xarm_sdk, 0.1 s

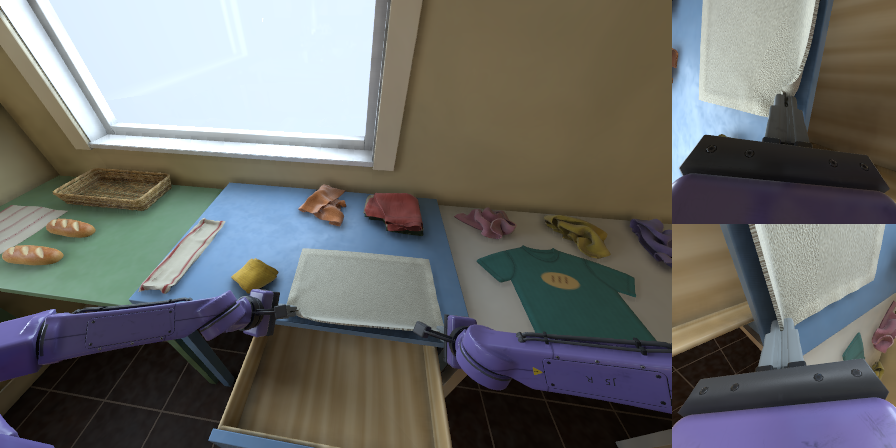R 451 -204 856, 57 1 -82, 82 1 57, 3. L 451 183 855, 53 -42 -74, -82 0 -58, 3. Base. Head 9 41. Camera 133 12 1455, 74 11 -66, 15 -99 0
right.set_servo_cartesian([450.6, -204.3, 856.0, 145.1, -0.2, 90.5])
right.set_gripper_position(28)
left.set_servo_cartesian([450.5, 182.8, 855.4, -141.9, -20.2, -104.9])
left.set_gripper_position(24)
base.move(0.0, 0.0, 0.0)
head.move(8.6, 41.3)

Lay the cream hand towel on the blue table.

right.set_servo_cartesian([451.7, -204.6, 855.9, 145.1, -0.2, 90.2])
right.set_gripper_position(163)
left.set_servo_cartesian([450.3, 183.1, 854.2, -142.3, -20.2, -104.7])
left.set_gripper_position(0)
